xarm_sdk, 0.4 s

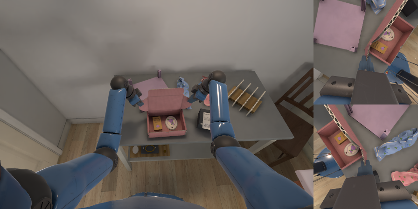R 656 -130 184, 11 37 -92, 98 -21 3, 2. L 603 154 184, 23 -31 -92, -83 -55 -3, 2. Base. Camera 103 8 891, 58 6 -81, 11 -99 0
right.set_servo_cartesian([655.7, -129.8, 183.6, 178.3, -22.6, 78.4])
right.set_gripper_position(17)
left.set_servo_cartesian([602.8, 153.7, 183.6, -178.3, -22.7, -57.3])
left.set_gripper_position(17)
base.move(0.0, 0.0, 0.0)

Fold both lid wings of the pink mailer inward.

right.set_servo_cartesian([637.3, -125.9, 181.3, 176.4, -25.0, 62.9])
right.set_gripper_position(2)
left.set_servo_cartesian([587.1, 143.6, 181.3, -176.2, -24.9, -41.8])
left.set_gripper_position(0)
base.move(0.1, 0.0, 0.0)
